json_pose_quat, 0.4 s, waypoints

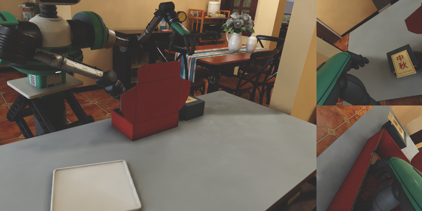R 435 94 27, 17 -3 -98, 26 97 1, 69, tips 15 5 125, 21 88 125, 4 89 126, -13 89 122, -27 89 109. L 426 448 276, 0 0 -100, -100 0 0, 96, tips 15 12 123, 21 -106 124, 4 -106 125, -13 -107 122, -28 -104 102. Base. Camera 1080 -643 503, -53 76 -38, 80 59 6
{"right": {"position": [0.435, 0.094, 0.027], "rotation": [0.087, 0.132, 0.987, -0.005], "gripper": 0.069, "thumb": [0.015, 0.005, 0.125], "index": [0.021, 0.088, 0.125], "middle": [0.004, 0.089, 0.126], "ring": [-0.013, 0.089, 0.122], "little": [-0.027, 0.089, 0.109]}, "left": {"position": [0.426, 0.448, 0.276], "rotation": [0.001, 0.707, -0.707, 0.000], "gripper": 0.096, "thumb": [0.015, 0.012, 0.123], "index": [0.021, -0.106, 0.124], "middle": [0.004, -0.106, 0.125], "ring": [-0.013, -0.107, 0.122], "little": [-0.028, -0.104, 0.102]}, "base": [0.000, 0.000, 0.000]}

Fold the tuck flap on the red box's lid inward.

{"right": {"position": [0.431, 0.094, 0.104], "rotation": [0.084, 0.156, 0.984, -0.006], "thumb": [0.015, 0.004, 0.125], "index": [0.021, 0.089, 0.125], "ring": [-0.012, 0.089, 0.122], "little": [-0.027, 0.091, 0.109]}}
